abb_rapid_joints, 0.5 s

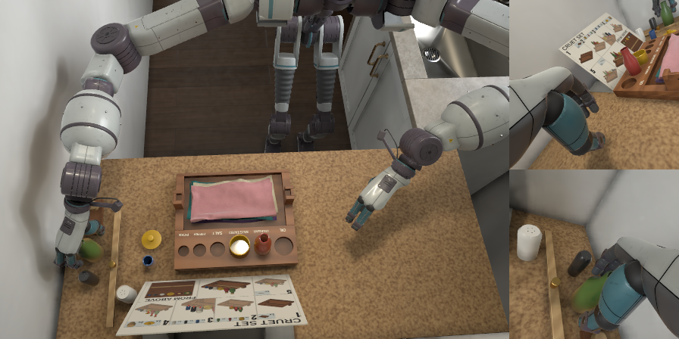R joints 82 71 -47 78 56 -66 39, 781 -723 80, 1 1 -100, 84 -55 1, 78, tips 22 9 153, 30 107 154, 6 107 154. L joints 133 50 -113 121 48 -33 57, 710 40 132, 23 -19 -95, -72 62 -30, 40, tips 21 -28 153, 30 -88 155, 6 -88 154. Torso joints 437. Base. Camera 1051 -296 1214, -41 4 -91, 2 100 3
T_ROB_R: MoveAbsJ [81.9,71.5,-46.7,78.1,55.7,-66.3,38.7], vmax, fine, tool0;
T_ROB_R: g_MoveTo 78.0;
T_ROB_R: Set_thumb [21.6,8.8,153.2];
T_ROB_R: Set_index [30.1,107.0,154.3];
T_ROB_R: Set_middle [6.0,107.5,154.2];
T_ROB_L: MoveAbsJ [133.2,49.8,-113.0,120.7,48.4,-32.9,56.7], vmax, fine, tool0;
T_ROB_L: g_MoveTo 39.6;
T_ROB_L: Set_thumb [21.0,-28.2,153.0];
T_ROB_L: Set_index [29.8,-88.2,154.7];
T_ROB_L: Set_middle [6.0,-88.1,154.1];
Set_torso [437.0];
Set_base [0.0,0.0,0.0];

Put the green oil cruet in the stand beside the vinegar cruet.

T_ROB_R: g_MoveTo 65.6;
T_ROB_R: Set_thumb [21.7,15.6,153.2];
T_ROB_R: Set_index [30.1,98.9,154.3];
T_ROB_R: Set_middle [6.0,101.2,154.2];
T_ROB_L: g_MoveTo 39.8;
T_ROB_L: Set_thumb [21.2,-28.5,153.0];
T_ROB_L: Set_index [29.7,-87.4,154.7];
T_ROB_L: Set_middle [6.0,-87.8,154.1];
Set_base [-0.2,0.0,0.0];
